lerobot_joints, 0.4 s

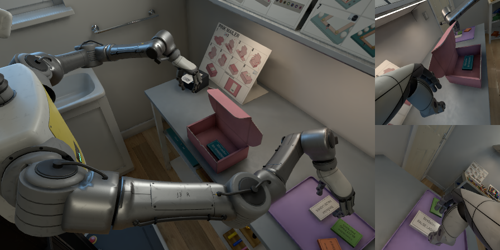R joints 59 34 -59 46 35 -93 115, 771 -440 867, -1 -2 -100, -2 -100 2, 58, tips 13 14 134, 25 88 136, 7 88 136, -11 89 132. L joints 40 58 -37 112 73 -64 7, 634 236 980, -6 -6 -100, -70 72 0, 32, tips 15 -26 134, 25 -75 135, 7 -75 136, -11 -75 131. Torso joints 772. Base. Camera 212 -545 1637, 32 63 -71, 86 -51 -7
{"right_j1.pos": 58.7, "right_j2.pos": 33.5, "right_j3.pos": -58.8, "right_j4.pos": 46.5, "right_j5.pos": 35.4, "right_j6.pos": -92.8, "right_j7.pos": 115.3, "right_grip.pos": 56, "right_thumb_x.pos": 12.6, "right_thumb_y.pos": 13.9, "right_thumb_z.pos": 134.0, "right_index_x.pos": 25.1, "right_index_y.pos": 87.7, "right_index_z.pos": 135.7, "right_middle_x.pos": 6.5, "right_middle_y.pos": 88.2, "right_middle_z.pos": 135.5, "right_ring_x.pos": -11.1, "right_ring_y.pos": 88.6, "right_ring_z.pos": 131.6, "left_j1.pos": 40.3, "left_j2.pos": 58.4, "left_j3.pos": -37.3, "left_j4.pos": 112.0, "left_j5.pos": 72.7, "left_j6.pos": -64.0, "left_j7.pos": 6.6, "left_grip.pos": 31, "left_thumb_x.pos": 14.6, "left_thumb_y.pos": -26.2, "left_thumb_z.pos": 133.8, "left_index_x.pos": 24.7, "left_index_y.pos": -74.6, "left_index_z.pos": 135.3, "left_middle_x.pos": 6.8, "left_middle_y.pos": -75.1, "left_middle_z.pos": 135.5, "left_ring_x.pos": -11.0, "left_ring_y.pos": -75.4, "left_ring_z.pos": 131.1, "t1.pos": 771.6, "forward.pos": 0.0, "left.pos": 0.0, "turn_left.pos": 0.0}

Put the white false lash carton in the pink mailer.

{"right_j1.pos": 58.4, "right_j2.pos": 30.4, "right_j3.pos": -60.1, "right_j4.pos": 40.1, "right_j5.pos": 35.1, "right_j6.pos": -88.7, "right_j7.pos": 115.3, "right_grip.pos": 56, "right_thumb_x.pos": 12.4, "right_thumb_y.pos": 14.1, "right_thumb_z.pos": 134.0, "right_index_x.pos": 25.2, "right_index_y.pos": 87.8, "right_index_z.pos": 135.7, "right_middle_x.pos": 5.7, "right_middle_y.pos": 88.2, "right_middle_z.pos": 135.5, "right_ring_x.pos": -11.1, "right_ring_y.pos": 88.5, "right_ring_z.pos": 131.6, "left_j1.pos": 40.3, "left_j2.pos": 58.3, "left_j3.pos": -37.3, "left_j4.pos": 111.8, "left_j5.pos": 72.7, "left_j6.pos": -64.0, "left_j7.pos": 6.5, "left_grip.pos": 31, "left_thumb_x.pos": 14.4, "left_thumb_y.pos": -25.7, "left_thumb_z.pos": 134.2, "left_index_x.pos": 24.5, "left_index_y.pos": -74.3, "left_index_z.pos": 135.3, "left_middle_x.pos": 6.8, "left_middle_y.pos": -74.4, "left_middle_z.pos": 135.4, "left_ring_x.pos": -11.0, "left_ring_y.pos": -74.7, "left_ring_z.pos": 131.1, "t1.pos": 771.6, "forward.pos": 0.0, "left.pos": 0.1, "turn_left.pos": 0.0}
